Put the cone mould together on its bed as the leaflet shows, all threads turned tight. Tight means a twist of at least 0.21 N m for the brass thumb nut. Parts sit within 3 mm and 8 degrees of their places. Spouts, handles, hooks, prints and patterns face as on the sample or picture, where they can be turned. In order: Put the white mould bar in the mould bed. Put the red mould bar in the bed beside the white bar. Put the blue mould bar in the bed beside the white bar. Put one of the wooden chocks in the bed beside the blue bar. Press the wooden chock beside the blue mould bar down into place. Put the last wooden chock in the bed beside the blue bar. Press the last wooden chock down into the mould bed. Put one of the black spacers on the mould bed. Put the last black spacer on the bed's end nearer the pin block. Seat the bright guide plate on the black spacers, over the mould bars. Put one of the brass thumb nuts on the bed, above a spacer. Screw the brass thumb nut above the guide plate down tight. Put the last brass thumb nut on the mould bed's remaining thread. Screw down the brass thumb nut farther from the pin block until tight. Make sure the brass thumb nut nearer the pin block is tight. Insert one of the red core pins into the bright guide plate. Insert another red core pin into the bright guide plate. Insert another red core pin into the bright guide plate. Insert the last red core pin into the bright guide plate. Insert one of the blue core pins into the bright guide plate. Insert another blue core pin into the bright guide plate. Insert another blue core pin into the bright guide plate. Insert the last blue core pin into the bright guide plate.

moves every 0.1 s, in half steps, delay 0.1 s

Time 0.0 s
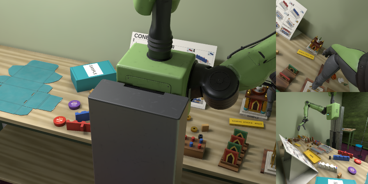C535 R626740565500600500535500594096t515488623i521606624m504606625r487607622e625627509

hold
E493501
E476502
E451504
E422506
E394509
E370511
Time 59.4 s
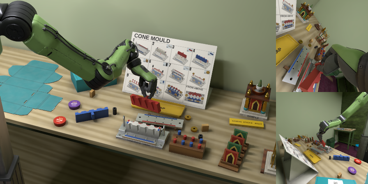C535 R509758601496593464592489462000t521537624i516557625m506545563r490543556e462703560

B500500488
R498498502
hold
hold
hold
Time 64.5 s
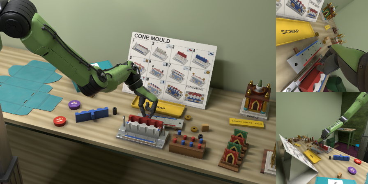C535 R509780595493591460600506496000t521537624i516557625m506545563r490543556e457706553

R496504497507500495500
R498502500505500497500
R496500501
R496500501500500500500
R496500501
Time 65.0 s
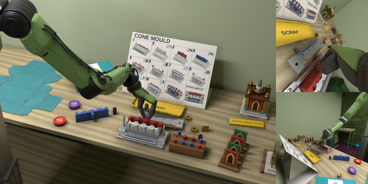C535 R508780595495593464600504497000t521537624i516557625m506545563r490543556e457706549

R498502502498500502500
R499504504497500504500
R501506504495500505500
R501506504495500505500
R501506504495500505500
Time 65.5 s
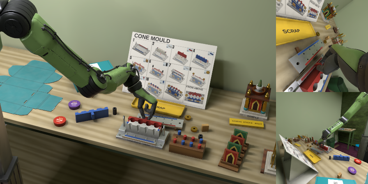C535 R508782595492592462600507496000t521537624i516557625m506545563r490543556e456706552

R502506502
R502506502502500500500
R502508502
R500506500502500500500
hold
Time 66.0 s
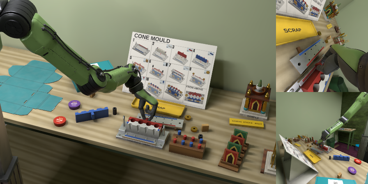C535 R509784596490592461600509496000t521537624i516557625m506545563r490543556e456706555

hold
Rt500522491i504478490
Rt500508498i501492498
Rt500499500i500501500
Rt500498500i500502500
Rt500497500i500503500
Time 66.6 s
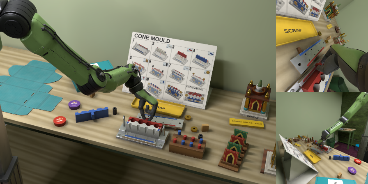C535 R508784596491592462600509497000t521536624i516559625m506545563r490543556e456706555

Rt500496500i500503500
Rt497494500i499506500m500500502r500498504
Rt496495500i499504500m500499507r500499505
Rt495497500m500500506r500499505
Rm500500503r500499506
